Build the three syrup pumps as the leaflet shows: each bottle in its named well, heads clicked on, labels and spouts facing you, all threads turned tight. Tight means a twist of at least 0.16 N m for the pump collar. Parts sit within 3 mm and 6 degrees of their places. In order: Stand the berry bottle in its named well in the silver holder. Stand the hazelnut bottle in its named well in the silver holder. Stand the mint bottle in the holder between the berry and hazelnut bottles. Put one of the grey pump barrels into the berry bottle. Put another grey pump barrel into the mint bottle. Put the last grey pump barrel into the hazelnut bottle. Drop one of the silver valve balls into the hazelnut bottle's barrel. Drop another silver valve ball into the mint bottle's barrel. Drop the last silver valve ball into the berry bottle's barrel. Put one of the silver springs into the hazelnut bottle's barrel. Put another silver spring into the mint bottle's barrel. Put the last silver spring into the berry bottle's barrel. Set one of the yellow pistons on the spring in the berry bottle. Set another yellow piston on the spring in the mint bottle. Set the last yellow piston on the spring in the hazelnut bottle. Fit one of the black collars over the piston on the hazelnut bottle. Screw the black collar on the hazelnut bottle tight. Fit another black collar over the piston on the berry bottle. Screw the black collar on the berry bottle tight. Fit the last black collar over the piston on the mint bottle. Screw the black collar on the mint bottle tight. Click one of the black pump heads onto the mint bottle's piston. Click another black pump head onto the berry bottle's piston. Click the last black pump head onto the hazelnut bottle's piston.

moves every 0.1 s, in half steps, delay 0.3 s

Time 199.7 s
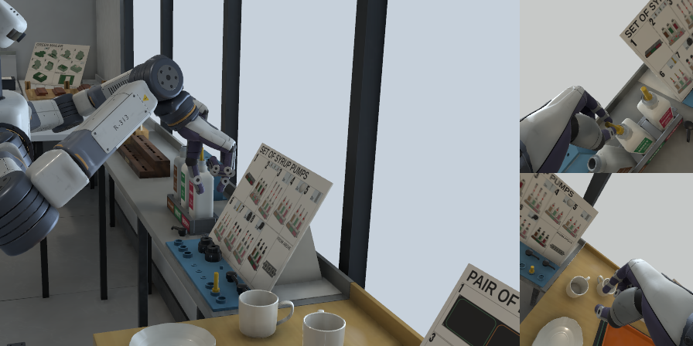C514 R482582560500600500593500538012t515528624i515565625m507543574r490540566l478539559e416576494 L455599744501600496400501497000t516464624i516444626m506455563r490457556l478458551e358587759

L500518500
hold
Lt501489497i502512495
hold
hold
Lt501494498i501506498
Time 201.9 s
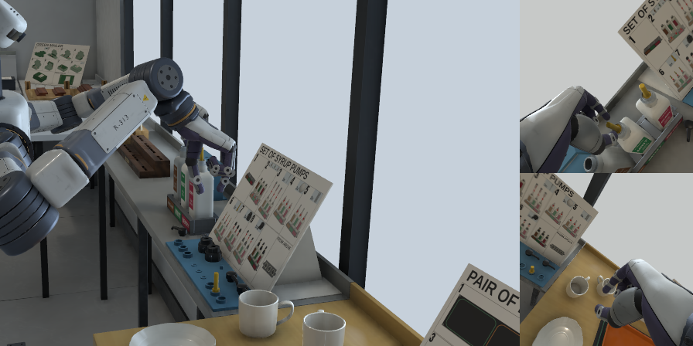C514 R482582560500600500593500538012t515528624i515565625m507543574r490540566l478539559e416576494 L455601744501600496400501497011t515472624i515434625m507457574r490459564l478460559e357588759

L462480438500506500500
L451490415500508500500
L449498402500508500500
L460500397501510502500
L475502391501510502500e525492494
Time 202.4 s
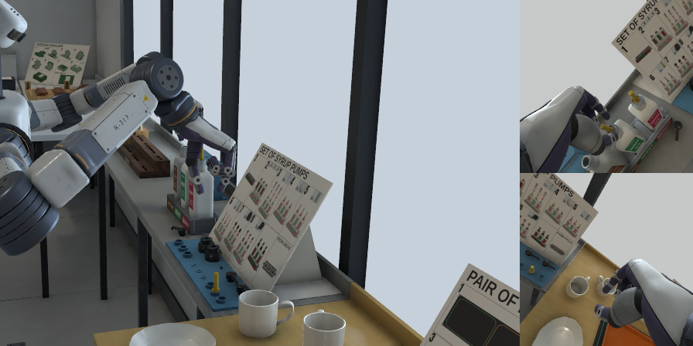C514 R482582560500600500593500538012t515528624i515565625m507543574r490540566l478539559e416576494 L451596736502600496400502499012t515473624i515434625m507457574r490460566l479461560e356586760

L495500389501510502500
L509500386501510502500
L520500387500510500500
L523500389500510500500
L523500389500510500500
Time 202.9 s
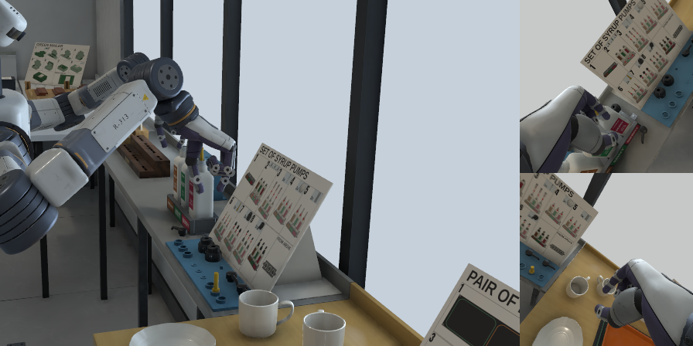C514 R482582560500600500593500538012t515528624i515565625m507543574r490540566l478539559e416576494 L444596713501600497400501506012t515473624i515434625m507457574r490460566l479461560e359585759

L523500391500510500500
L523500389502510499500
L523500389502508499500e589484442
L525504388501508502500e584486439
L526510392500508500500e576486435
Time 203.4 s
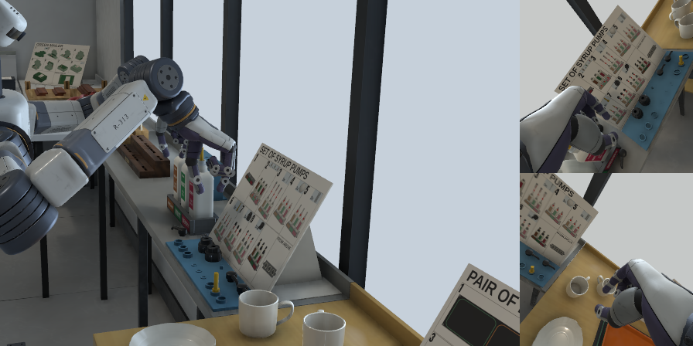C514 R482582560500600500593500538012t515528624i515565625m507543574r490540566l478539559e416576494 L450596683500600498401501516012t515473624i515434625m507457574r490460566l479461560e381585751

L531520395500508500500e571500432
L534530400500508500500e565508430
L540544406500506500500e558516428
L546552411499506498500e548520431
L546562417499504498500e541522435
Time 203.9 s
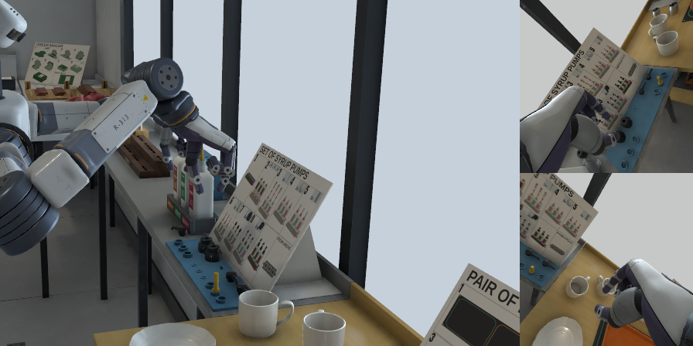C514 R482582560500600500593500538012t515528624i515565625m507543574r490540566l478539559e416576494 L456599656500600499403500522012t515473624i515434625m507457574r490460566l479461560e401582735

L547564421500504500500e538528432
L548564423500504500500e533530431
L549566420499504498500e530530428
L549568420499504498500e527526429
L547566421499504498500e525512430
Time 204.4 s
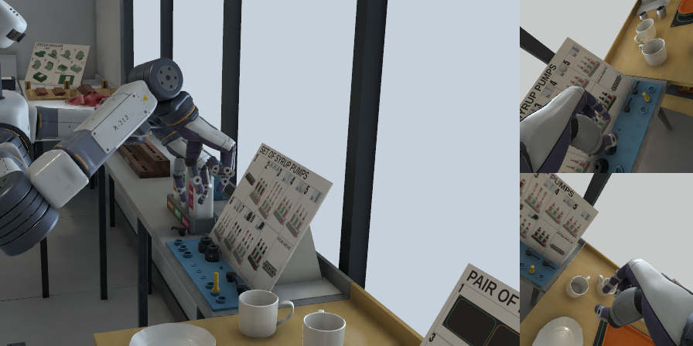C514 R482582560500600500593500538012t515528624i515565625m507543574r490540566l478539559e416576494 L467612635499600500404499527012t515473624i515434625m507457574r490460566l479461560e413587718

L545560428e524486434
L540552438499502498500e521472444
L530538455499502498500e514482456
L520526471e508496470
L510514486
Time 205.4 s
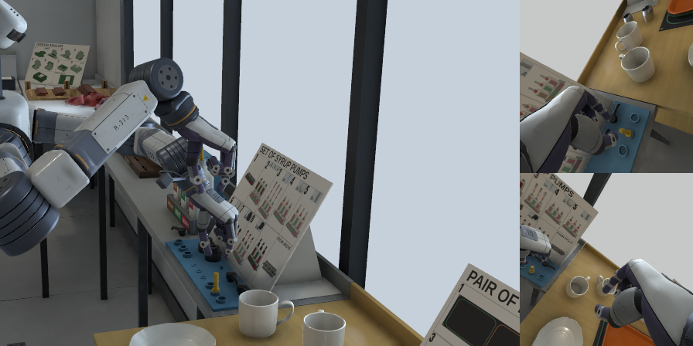C514 R482582560500600500593500538012t515528624i515565625m507543574r490540566l478539559e416576494 L482632610500600500405500530012t515473624i515434625m507457574r490460566l479461560e422588693

L498524501500502500500
L499538502
L499544502
L500546500
L500540500
L500530500
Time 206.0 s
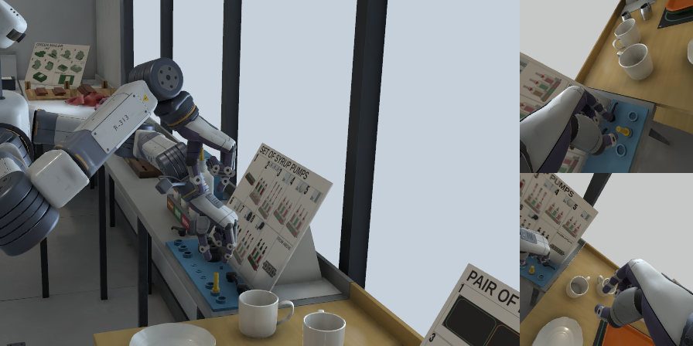C514 R482582560500600500593500538012t515528624i515565625m507543574r490540566l478539559e416576494 L482635611500600500405500531012t515473624i515434625m507457574r490460566l479461560e422591694

L500522500
hold
hold
hold
Lt500495500i500504500
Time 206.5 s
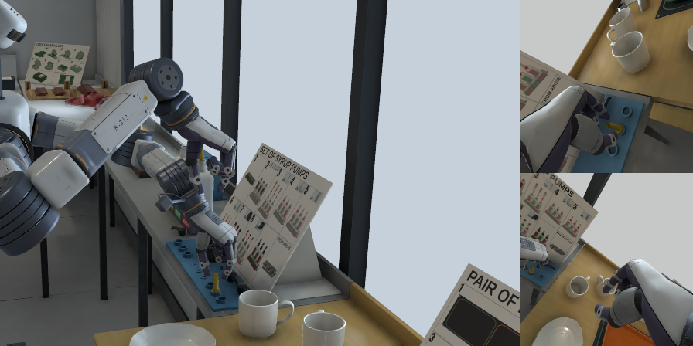C514 R482582560500600500593500538012t515528624i515565625m507543574r490540566l478539559e416576494 L482645611500600500405500531012t515473624i515434625m507457574r490460566l479461560e421596693

hold
Lt500495500i500505500
Lt500496500i500505500
Lt500496500i501505500
Lt500496500i501505500
Lt500496500i501505500
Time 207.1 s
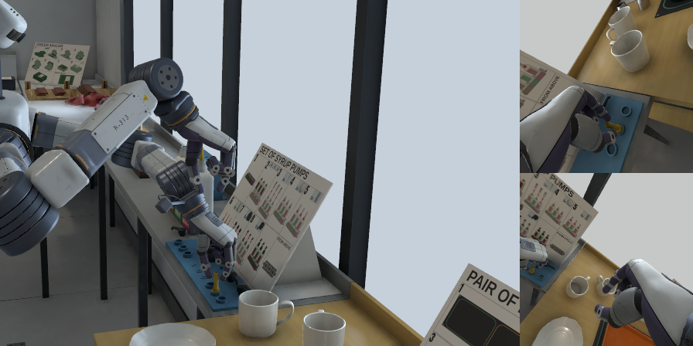C514 R482582560500600500593500538012t515528624i515565625m507543574r490540566l478539559e416576494 L482646611500600500405500531007t515469624i515437625m507457574r490460566l479461560e421596693

Lt500499500i500501500
Lt500495498i500505498r500500499l500500499
L500502500t501491496i501509496m500500497r500500497l500500498
Lt501489496i502511496l501500497
Lm500500497r500500497
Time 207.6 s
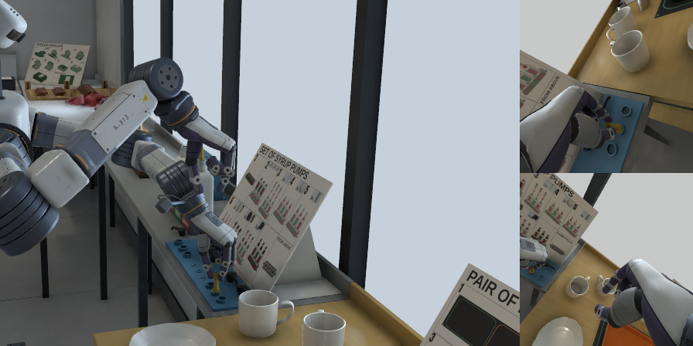C514 R482582560500600500593500538012t515528624i515565625m507543574r490540566l478539559e416576494 L482646611500600500405500531000t515464625i516442626m507457574r490460566l479461560e421596693

Lm500500497r500500497l501499497
Lm500500497r500500497
Lm500500497r500500497l500500498
Lm500500497r500500497l500500498
L500490500
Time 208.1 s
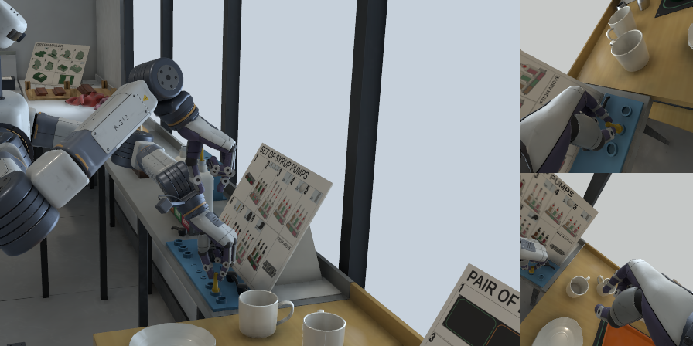C514 R482582560500600500593500538012t515528624i515565625m507543574r490540566l478539559e416576494 L482646611500600500405500531000t515463624i516444625m507456570r490460562l479461556e421596693

L500474500m500500497r500499498l500499498
L495454510
L483438526e499464532
L473430548m500499498r499499499l500499499e492456557
L462428566500498500500
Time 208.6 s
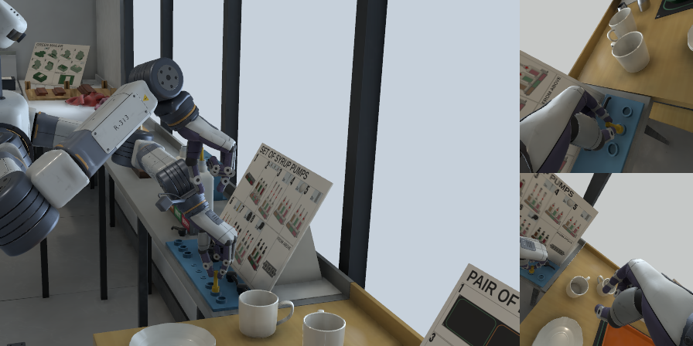C514 R482582560500600500593500538012t515528624i515565625m507543574r490540566l478539559e416576494 L482644611500600500405500531000t515464624i517444625m507456566r490460558l479460553e421595693

L456430576500498500500
L453430579r500498499l500499499
L453430579500498500500
L453430579
L455428578e458460575
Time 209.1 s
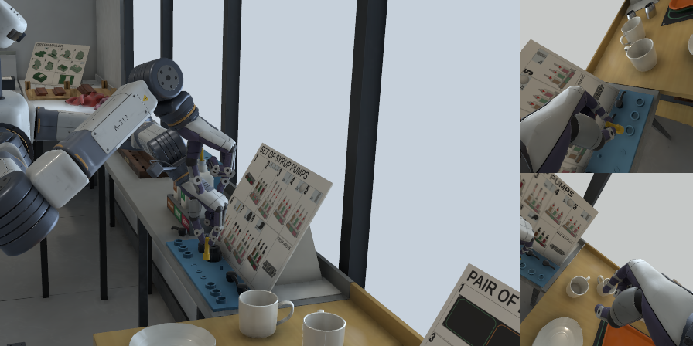C514 R482582560500600501593500538012t515528624i515565625m507543574r490540566l478539559e416576494 L476629621501600500405501530000t515463624i517444625m507455563r490459557l478459552e418587707

L454428581500500500500
L455432580
L454434583500498500500
L457440586500498500500
L457448592500498500500
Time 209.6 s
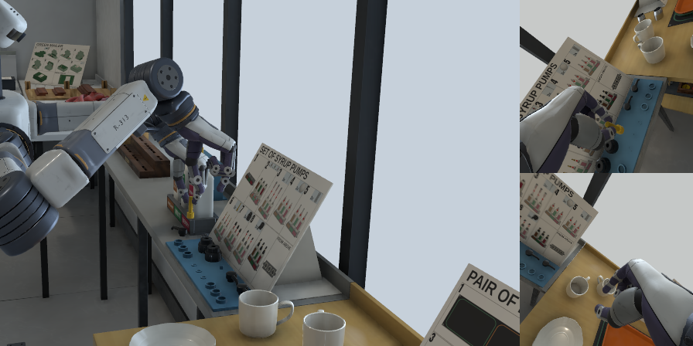C514 R482582560500600501593500538012t515528624i515565625m507543574r490540566l478539559e416576494 L464610642502600499404502529000t515463624i517444625m507455563r490457556l478458551e409578726

L461460600500498500500
L465472605499498498500e410496569
L469484610499498498500
L471492611499496498500
L474498613
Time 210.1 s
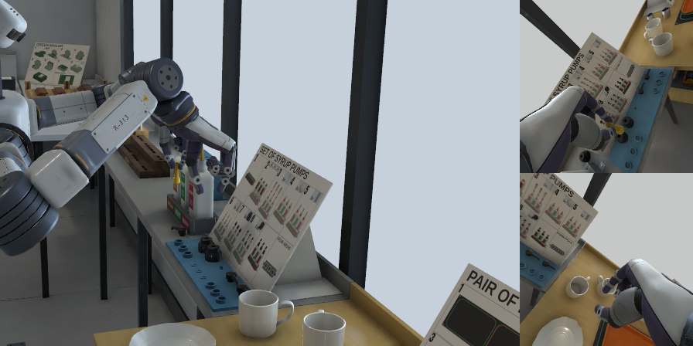C514 R482582560500600501593500538012t515528624i515565625m507543574r490540566l478539559e416576494 L453596664503600499404503528000t515463624i517444625m507455563r490457556l478458551e393574743

L474500613499498498500
L474500613499498498500
L474500613499496498500
L475500612499496498500
L475500612499496498500e407502516
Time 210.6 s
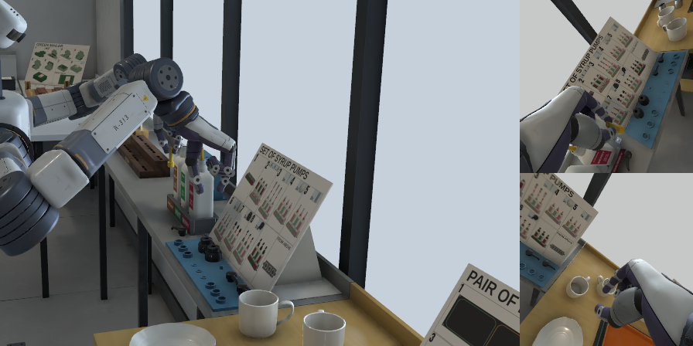C514 R482582560500600501593500538012t515528624i515565625m507543574r490540566l478539559e416576494 L446594688505600498404505526000t515463624i517444625m507455563r490457556l478458551e368577757

L477500611
L482500612499496498500
L491500614
L499500615499496496500
L511500614
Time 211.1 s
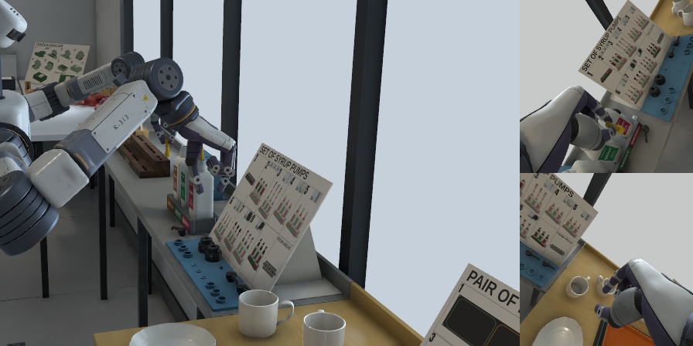C514 R482582560500600501593500538012t515528624i515565625m507543574r490540566l478539559e416576494 L440594719507600498403507523000t515463624i517444625m507455563r490457556l478458551e345579761

L522502613501496496500
L530500606
L535500596499496498500
L532500578
L523500556501498498500t502490497e521496500
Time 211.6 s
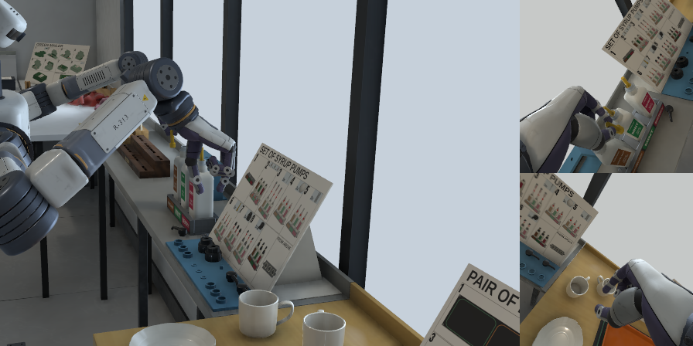C514 R482582560500600501593500538012t515528624i515565625m507543574r490540566l478539559e416576494 L440594747510599497403510520000t515463624i517444625m507455563r490457556l478458551e338580762

L514500531
hold
hold
hold
hold
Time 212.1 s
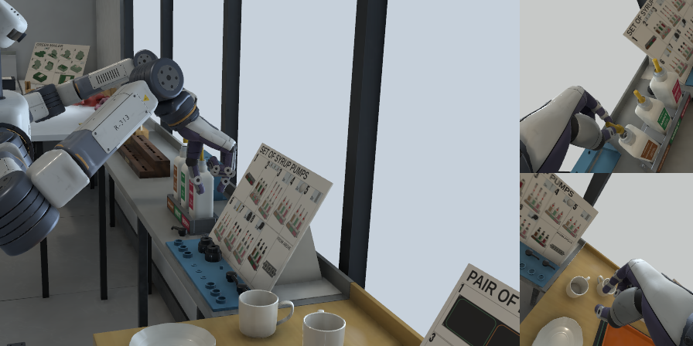C514 R482582560500600500593500538012t515528624i515565625m507543574r490540566l478539559e416576494 L447594764511599497402512519000t516463624i517444625m507455563r490457556l478458551e344580762

L501504502497500511500
L502510501496500520500
L504512501496500522500
L504514501497500518500
L500516500497500511500
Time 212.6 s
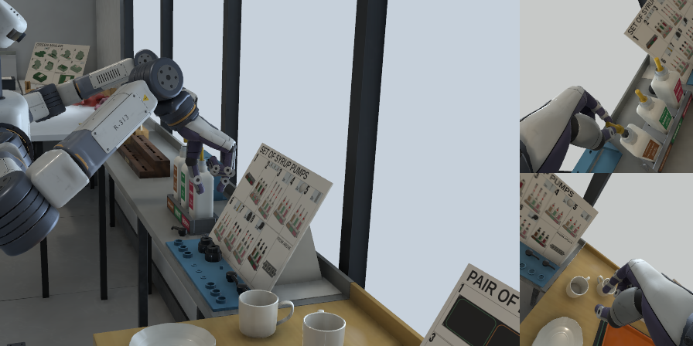C514 R482582560500600500593500538012t515528624i515565625m507543574r490540566l478539559e416576494 L447594765509600497402510518000t516463624i517444625m507455563r490457556l478458551e345580761

L500516500
L500510500
hold
L500502500
hold
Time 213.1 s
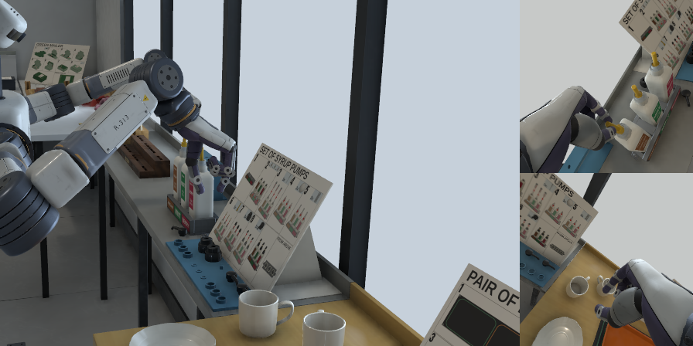C514 R482582560500600500593500538012t515528624i515565625m507543574r490540566l478539559e416576494 L447598765497600494402498518000t516463624i517444625m507455563r490457556l478458551e351580761

hold
hold
L500510500
L500518500
L500516500
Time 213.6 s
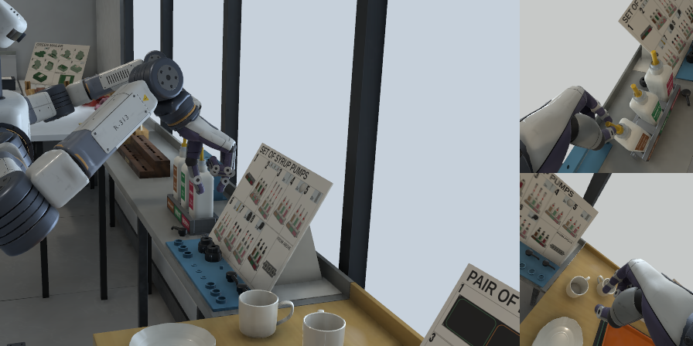C514 R482582560500600500593500538012t515528624i515565625m507543574r490540566l478539559e416576494 L447598765496600494402498518000t516463624i517443625m507455563r490457556l478458551e351580761

L500506500
L500502500
hold
hold
Lt501495498i501505498
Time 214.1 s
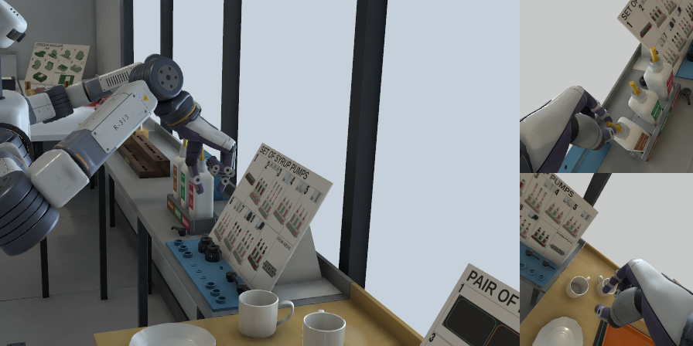C514 R482582560500600500593500538012t515528624i515565625m507543574r490540566l478539559e416576494 L447601765497600494402498518000t516463624i517443625m507455563r490457556l478458551e350581761

Lt500499500i500501500
Lt500502500i500498500
Lt500504500i499496500
Lt500507500i499493500m500500502r500501502l500501501
Li499493500m500503504r500503503l501503503
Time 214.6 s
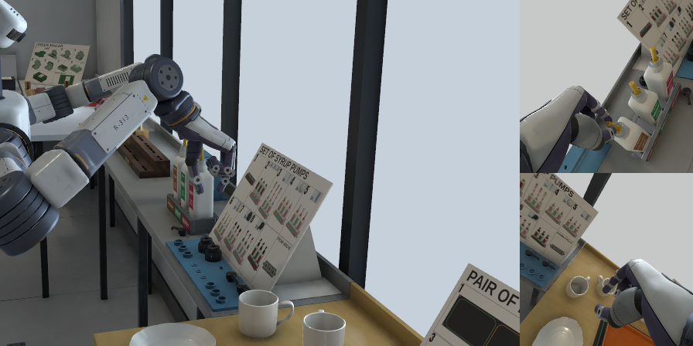C514 R482582560500600500593500538012t515528624i515565625m507543574r490540566l478539559e416576494 L447601765497600494402498518000t516464624i517443625m507455563r490457556l478458551e350581761

Lt499504500i499496500m500501507r500502506l500501504
Lm500500504r500501504l500501503
Lm500500503l501501505
Lm500500502r500500502
Lr500500502l501500504
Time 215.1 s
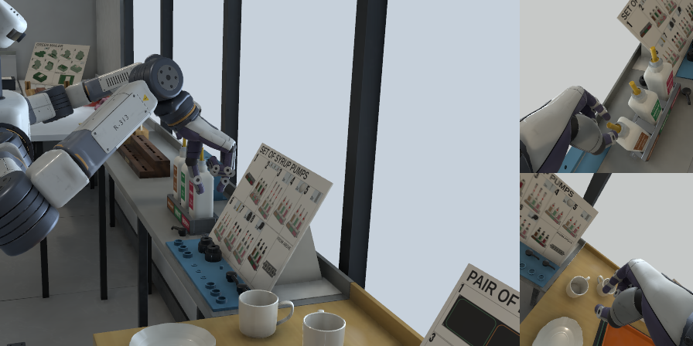C514 R482582560500600500593500538012t515528624i515565625m507543574r490540566l478539559e416576494 L447601765497600494402498518010t516471624i515435625m507457567r490460559l478460554e350581761

Lm499500502r500500502l500500502
Lm499500502r500500502
L500498500m500500502r500500502
L500484500m500500502r500500502
L498472494
L496470474502502499500m500499502
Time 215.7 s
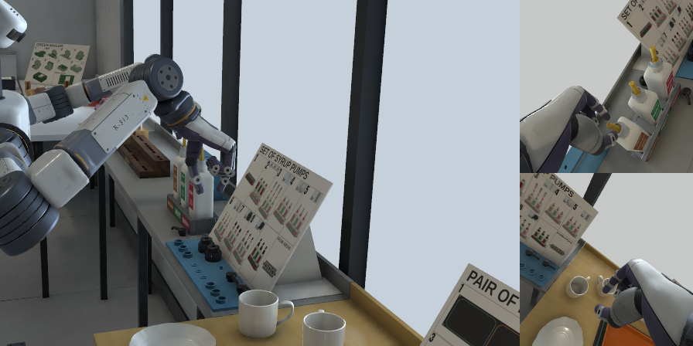C514 R482582560500600500593500538012t515528624i515565625m507543574r490540566l478539559e416576494 L447601765497600494402498518010t515472624i515435625m506457571r490460564l479461559e350581761

L494478454502504499500
L494488452500504500500
L495496464500504500500
L497500482
hold
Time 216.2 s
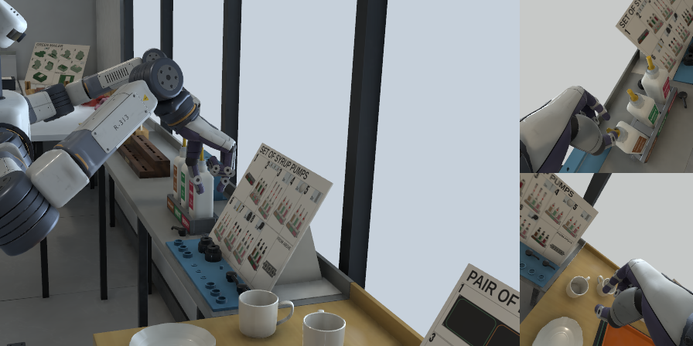C514 R482582560500600500593500538012t515528624i515565625m507543574r490540566l478539559e416576494 L446596760497600495402498520011t515472624i515435625m506457574r490460566l479461560e350579761

L499500498
hold
hold
Lt500501501i500498501
Lt500510502i500488502m499499511
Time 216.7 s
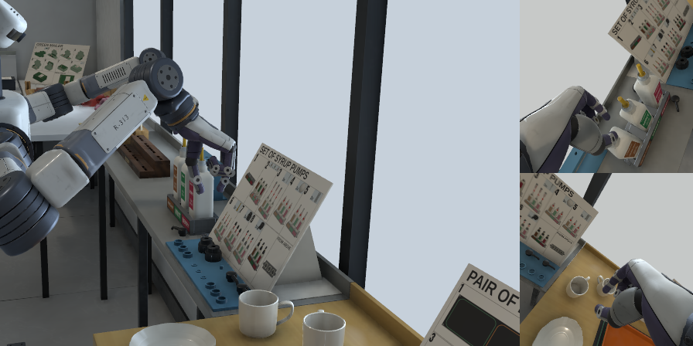C514 R482582560500600500593500538012t515528624i515565625m507543574r490540566l478539559e416576494 L445596755497600495402498521011t515472624i515435625m506456574r490460566l479461560e350580761

Lt500523503i502476502m498487534
Lt500533499i505469499m498458546
Lt500529497i505475497m500446537
Lt500518496i507484497m502453515
Lm502474502
hold
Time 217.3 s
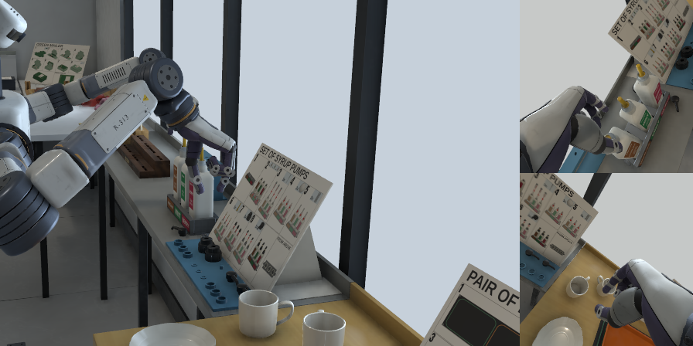C514 R482582560500600500593500538012t515528624i515565625m507543574r490540566l478539559e416576494 L445596755497600495402498521053t515494627i517410628m504442610r490460566l479461560e350580761

hold
hold
L504494486500502500500t500484502i500512501m500512500
L512488469500504500500
L520478442500508500500t500487501i500510500m500511500e525490499
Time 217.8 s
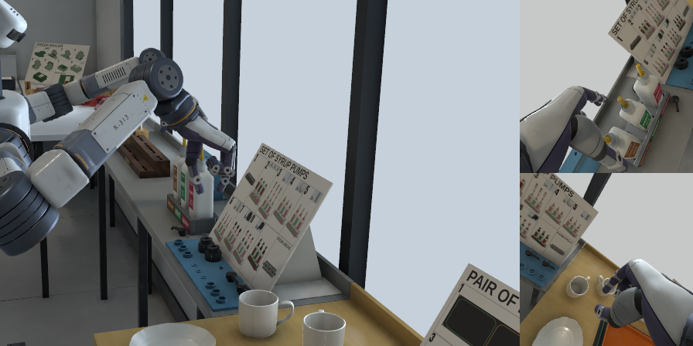C514 R482582560500600500593500538012t515528624i515565625m507543574r490540566l478539559e416576494 L446596755497600495402498521096t515512623i524396625m506394626r490460566l479461560e350580761

L526472421500510500500t500491499i500508499m500511499e536484493
L532468405502512499500t500491499i500509499m500511499
L536470397502514499500t500500499i500504500m500507500
L536476393501514498500t500495500i500502500r500500499l500500499
L536486391501516498500t500496500i500504500m500504500r499500500l501500500
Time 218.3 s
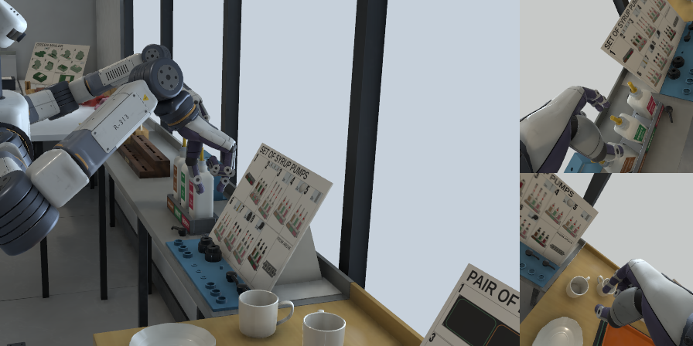C514 R482582560500600500593500538012t515528624i515565625m507543574r490540566l478539559e416576494 L449592745497600495403498526070t515494625i524410626m506409625r490460566l479461560e354578760

L535494389501516498500i500502500m500501500r500500499
L537498388501516498500i500503500m500503500r500500501e565488474
Re500500500 L537500388499516498500t500497500r501500500
L536500391499516498500t500501500i500501500m501500500
L536506391501516498500t500501500i500501500m500501500
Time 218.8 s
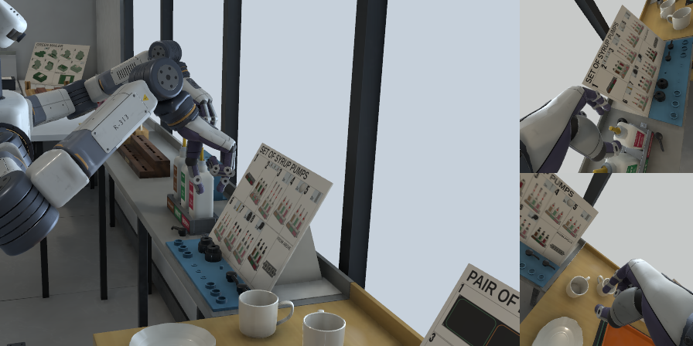C514 R482582560500600500593500538012t515528624i515565625m507543574r490540566l478539559e416576494 L458587719497600497407499538054t515487624i524418625m506418625r490460566l479461559e369576756

L535520393501516498500t500501500r499500500
L532542405502514499500
L527566417500512500500
L521588433499510498500
L517598447499508498500
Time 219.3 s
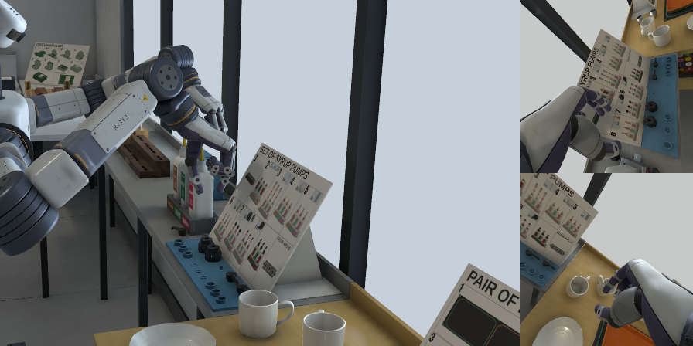C514 R482582560500600500593500538012t515528624i515565625m507543574r490540566l478539559e416576494 L467589690499600499414500551052t515487624i524420625m506420625r490460566l479461560e385573748

L515604454499506498500
L515604454499506498500
L515606454
L515606454502506499500e518546476
L514598458e516542476
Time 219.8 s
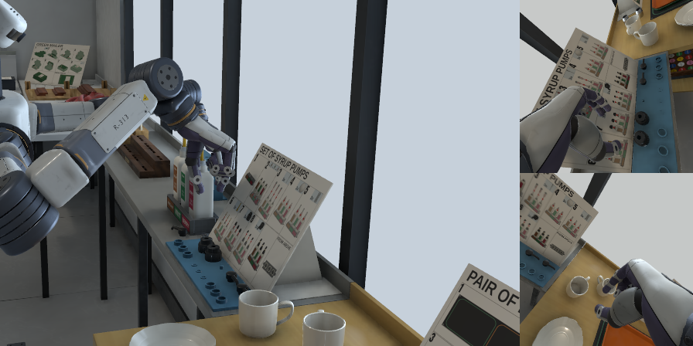C514 R482582560500600500593500538012t515528624i515565625m507543574r490540566l478539559e416576494 L472611675499600499418500557052t515487624i524420625m506420625r490460566l479461560e393583742

L511586461499504498500e514540477
L508564470499504498500
L505542482
L504520493
L501508498
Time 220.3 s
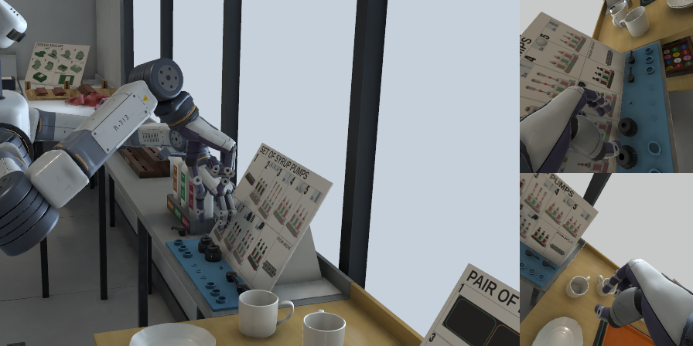C514 R482582560500600500593500538012t515528624i515565625m507543574r490540566l478539559e416576494 L476635664499600500420500560052t515487624i524420625m506420625r490460566l479461560e398595736

hold
hold
L499510498
L499524498
L498538499
L498546499
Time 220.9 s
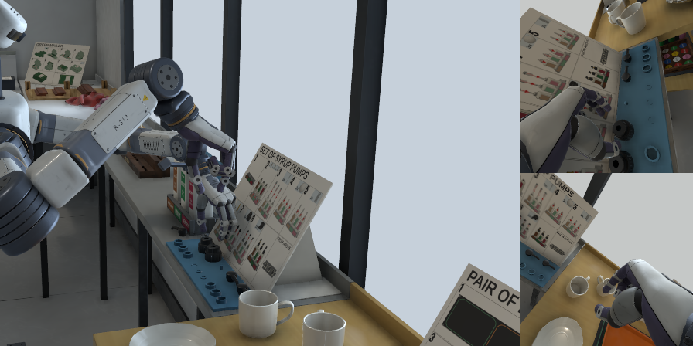C514 R482582560500600500593500538012t515528624i515565625m507543574r490540566l478539559e416576494 L476639663500600500421500561052t515487624i524420625m506420625r490460566l479461560e398598735

L500544500
L500540500
L500530500
L500524500
L500512500
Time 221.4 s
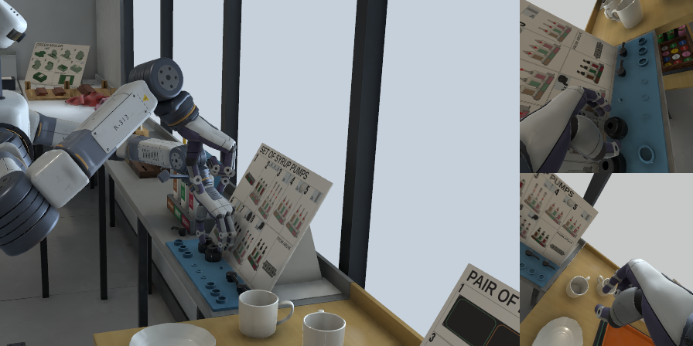C514 R482582560500600500593500538012t515528624i515565625m507543574r490540566l478539559e416576494 L476648662500600500421500561052t515487624i524420625m506420625r490460566l479461560e397603734

L500504500
hold
hold
Lt500488500i500512500m500512500
Lt501492500i500504500m500504500l500500499
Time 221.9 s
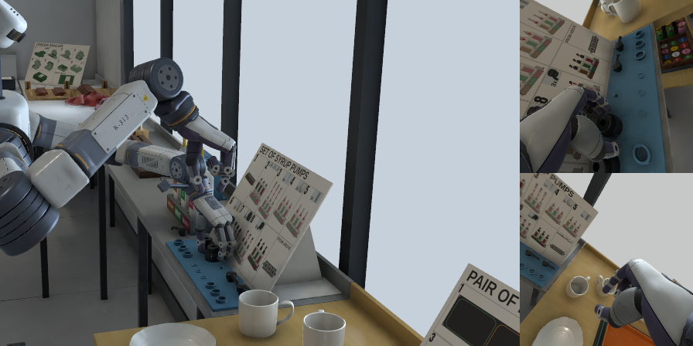C514 R482582560500600500593500538012t515528624i515565625m507543574r490540566l478539559e416576494 L476653662500600500421500561052t515487624i524420625m506420625r490460566l479461560e397605733

Lt500497500i500503500m500503500l500499500
Lt500500499i500502500m500502500
Lt501487498i499510499m500509498r500500498l500500499
Lt502475494i499515497m500514496r500500497l500500497
Lt503469490i498516495m500515494
Lr500500497l501499497
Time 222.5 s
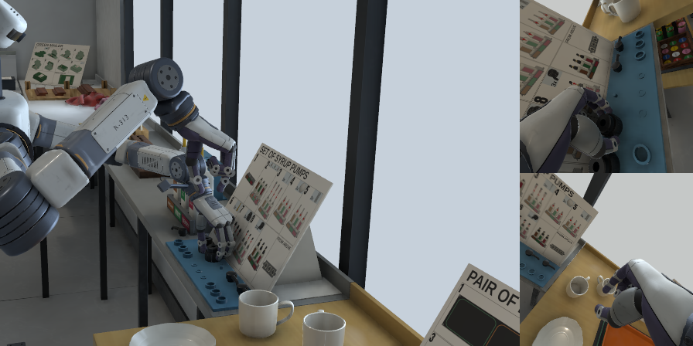C514 R482582560500600500593500538012t515528624i515565625m507543574r490540566l478539559e416576494 L476653662500600500421500561039t515480624i524426626m506425625r490460566l479461559e397605733

Lt502476493i498513497m499513496r500500497
Lt502479495i499512498m499511497l501499498
Lt502480495i499511498r500499497l500500498
Lt501481495m500510497l500500498
Lt501483496i499509498m500509498r500499497l500500498
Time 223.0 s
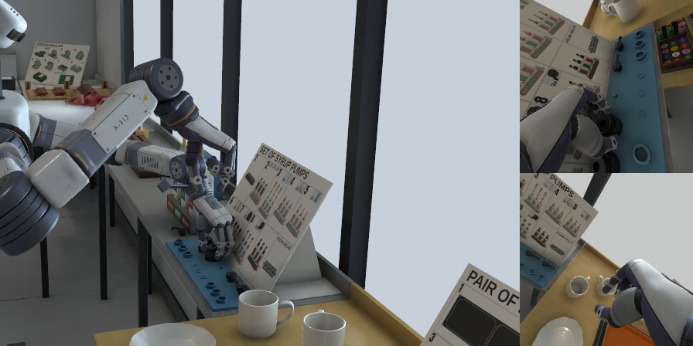C514 R482582560500600500593500538012t515528624i515565625m507543574r490540566l478539559e416576494 L476653662500600500421500561032t515477624i524430625m506429625r490460561l479460555e397605733

L500498500t501485497i499508498m500508498l500499498
L500484500t501486497r500499498
L499464502i499507498m500507498l500499499
L491442513500494500500r500499499
L479428527500488500500e484460530
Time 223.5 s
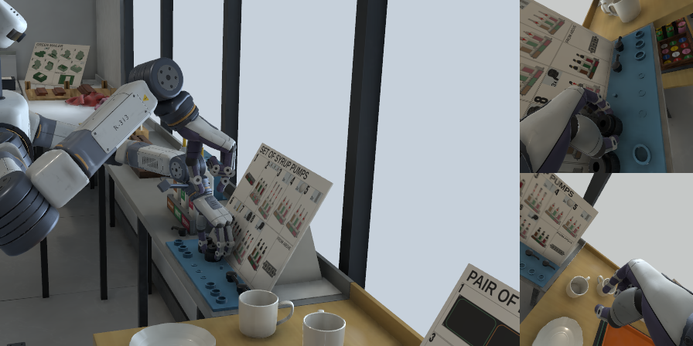C514 R482582560500600500593500538012t515528624i515565625m507543574r490540566l478539559e416576494 L476653662500600500421500561033t515478624i524430626m506429625r490459558l478459552e397605733

L467418541500480500500e471454542
L457416553500474500500t502483496i498508498m500509497r500499499e462454547
L455414558500470500500t502480495i498510498m500510497
L453414560501470502500t503478494i498511497m499511496
L455414560501472502500t503476493i499512497m499512496
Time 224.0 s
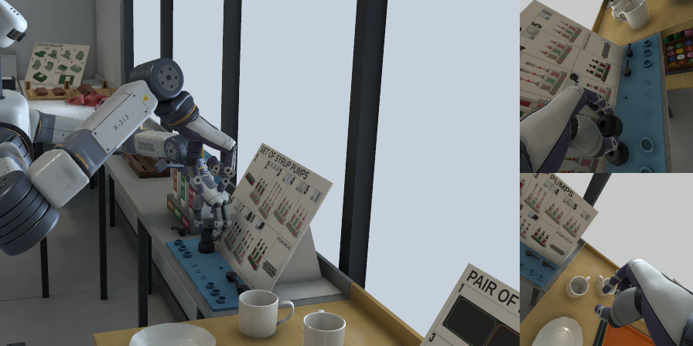C514 R482582560500600501593500538012t515528624i515565625m507543574r490540566l478539559e416576494 L473639667500600500417500555033t515478624i524430625m506429625r490458556l478458551e394598739

L455414560501472502500
L455414560500472500500
L454412562500470500500
L455416564501466502500e454450527
L456420568501462502500t502478494m500511496
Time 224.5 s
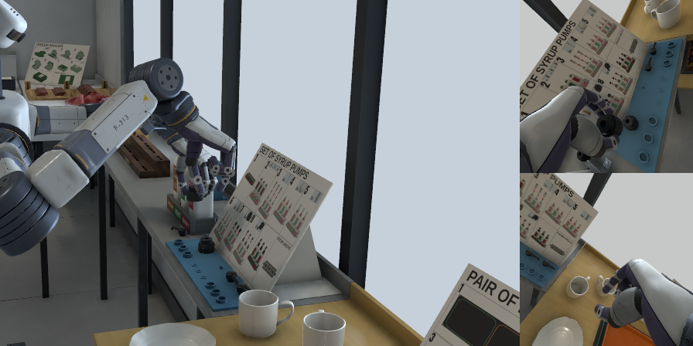C514 R482582560500600501593500538012t515528624i515565625m507543574r490540566l478539559e416576494 L461618681500600500406500533033t515478624i524430625m506429625r490457556l478458551e383588749

L458434574499454502500
L459448579499446502500
L466466579501440502500t502479495i498510498m500510497
L471482578502438501500
L476494574501438502500
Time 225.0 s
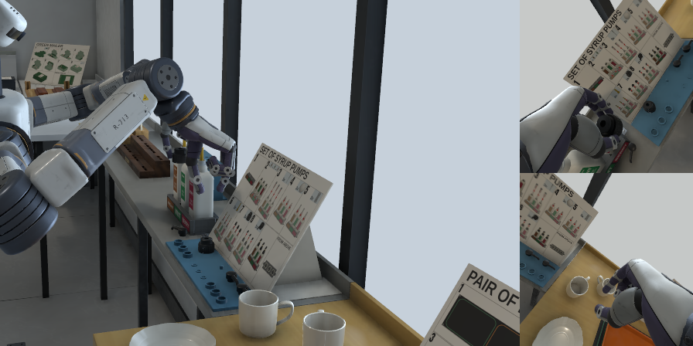C514 R482582560500600501593500538012t515528624i515565625m507543574r490540566l478539559e416576494 L450598698501600500400501503033t515478624i524430625m506429625r490457556l478458551e371577756

L480498573500438500500t501480495
L480500573500438500500e482486503
L480500573502438501500e485488505
L480500571501438502500t501484496i499508498m500508497e489490503
L479500569501440502500t501482496i499509498e486478502
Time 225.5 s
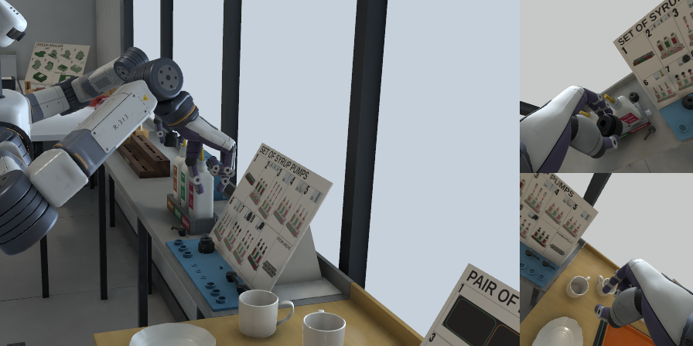C514 R482582560500600501593500538012t515528624i515565625m507543574r490540566l478539559e416576494 L443593717500600499412500452033t515478624i524430625m506429625r490457556l478458551e363574758

L482500570501440502500t502481495m500509497e482462501
L482500570502438501500t502482496e485454498
L488500571502438501500t501485497i499507498m500507498e492448494
L493500567500438500500t501484496i499508498m499508498e499446490
L505500563500438500500t502481495i499509498m499509497e512442484
